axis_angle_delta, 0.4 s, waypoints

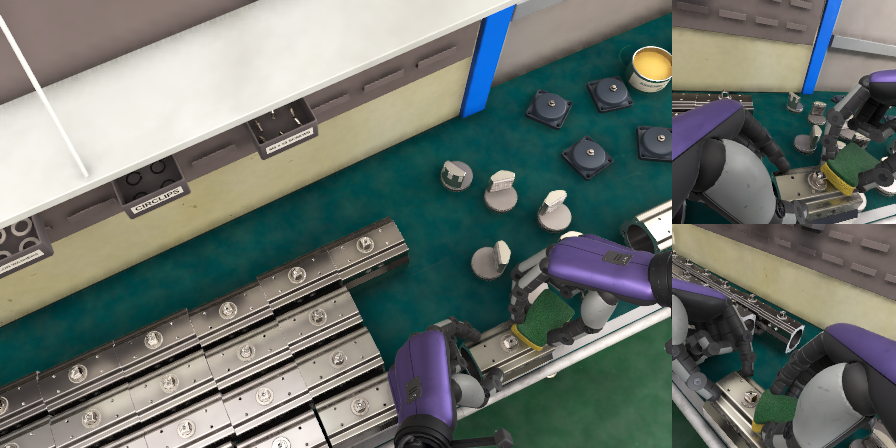R 559 -264 135, -7 39 -92, 96 28 5, 43, tips 26 44 219, 42 112 220, 11 114 220, -17 71 113, -38 69 102. L 560 -144 113, -7 -71 -70, -100 8 1, 33, tips 27 -41 218, 27 -121 220, 11 -77 116, -18 -73 103, -38 -71 94. Camera 420 196 1322, 38 -18 -91, -50 -87 -3

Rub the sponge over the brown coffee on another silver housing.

right position: 0.3 0.1 0.0; rotation: -0.26 0.89 -0.38 0.1; gripper: 2.7; thumb: 0.0 0.7 -0.1; index: -0.1 -0.4 -0.1; middle: 0.0 -0.4 -0.1; ring: 0.0 0.0 0.0; little: 0.1 0.0 -0.1
left position: -0.3 -0.1 -0.6; rotation: 0.41 0.79 -0.45 1.2; gripper: 1.7; thumb: -0.1 -0.7 -0.1; index: 0.0 0.9 -0.2; middle: 0.0 0.0 0.0; ring: 0.0 0.0 0.0; little: 0.1 0.1 0.0
